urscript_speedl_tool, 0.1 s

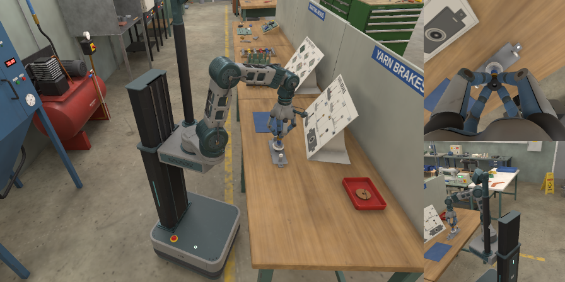R 290 704 970, 0 100 0, -100 0 -2, 23, tips 0 -21 157, 21 0 157, 0 21 157, -21 0 157. Base. Camera 827, -3 61 79, 100 4 0

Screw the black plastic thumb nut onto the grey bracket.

speedl(in_tool([0.000, 0.001, 0.020, 0.00, 0.00, 0.00]), a=5)
rq_move(242)
set_thumb([0.000, 0.000, 0.000])
set_index([0.000, 0.000, 0.000])
set_middle([0.000, 0.000, 0.000])
set_ring([0.000, 0.000, 0.000])
set_base([0.000, 0.000, 0.00])
